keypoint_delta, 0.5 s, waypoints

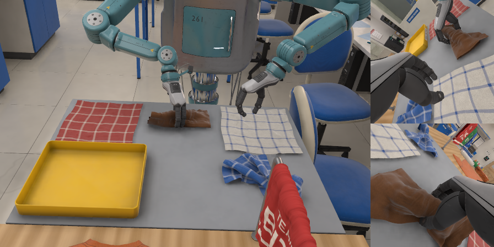R 6 668 1001, 2 100 -6, 25 -6 -97, 37, tips 15 20 125, 22 73 126, 4 71 126. L 236 582 946, -2 100 -10, 94 5 33, 30, tips 15 -24 124, 21 -69 125, 4 -69 125. Base. Camera 685, 3 56 83, 100 -5 0

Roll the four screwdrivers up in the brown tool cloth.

R499502506488503540510496455t500476499i500519500m500520500 L500500500504500501495500499t500500500i500500500m500500500 B500501500
